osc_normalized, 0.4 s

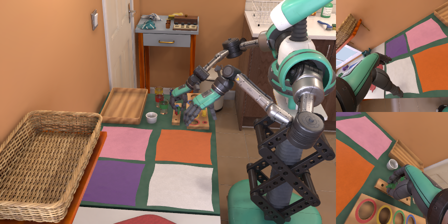R 536 -55 863, 0 -1 -100, 100 1 0, 12, tips 15 32 124, 23 56 125, 6 61 125, -10 43 56, -22 42 52. L 426 305 1035, 0 0 -100, -95 -30 0, 96, tips 15 12 123, 21 -106 124, 4 -106 125, -13 -107 122, -28 -104 102. Base. Camera 437 1499 1782, 8 -85 -52, -99 -10 1

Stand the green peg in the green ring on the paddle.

[-0.243, -0.214, 0.033, -0.043, 0.017, 0.001, 1.00, -0.001, 0.014, -0.001, 0.000, -0.012, 0.000, 0.000, 0.000, 0.000, 0.000, 0.000, 0.000, -0.002, 0.000, -0.007, 0.000, 0.000, 0.000, 0.000, 0.000, 0.000, -1.00, 0.000, 0.000, 0.000, 0.000, 0.000, 0.000, 0.000, 0.000, 0.000, 0.000, 0.000, 0.000, 0.000, 0.000, 0.000, 0.000, 0.000, 0.000]
